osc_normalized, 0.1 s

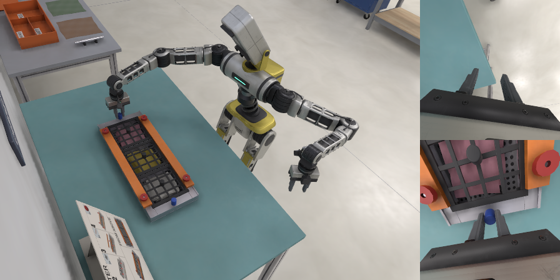R 574 -379 72, 0 0 -100, 99 -14 0, 23. L 239 524 152, 5 7 -100, -75 66 0, 50. Base. Camera 1123 807 1267, -50 -47 -73, -75 65 9

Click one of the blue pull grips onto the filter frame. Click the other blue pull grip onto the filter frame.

[0.000, 0.000, -0.015, 0.000, 0.000, 0.000, 0.82, 0.000, 0.000, 0.000, 0.000, 0.000, 0.000, 0.09, 0.000, 0.000, 0.000]
